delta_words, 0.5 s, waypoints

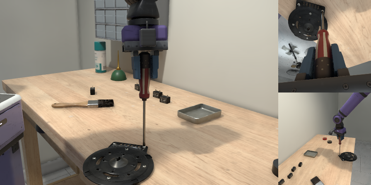R 15 131 579, 4 98 -20, 98 -1 18, 27. Camera 331, 0 29 96, 100 -1 0

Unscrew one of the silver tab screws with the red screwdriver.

R right 4 down 2 away 3 ccw 50 close 10
